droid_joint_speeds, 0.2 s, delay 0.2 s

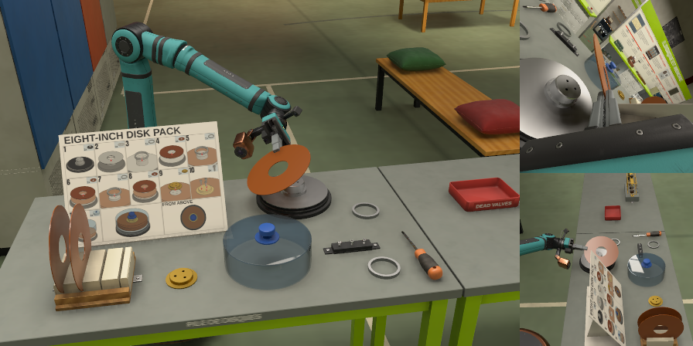R joints -80 -4 120 -90 68 -130, 367 554 138, 97 18 -16, 22 -40 89, 1. Base. Camera 1765 792 814, -86 -18 -47, -19 98 -3

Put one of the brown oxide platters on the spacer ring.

[-0.08, 0.07, 0.15, -0.24, -0.01, -0.34, 1.00, 0.000, 0.000, 0.00]
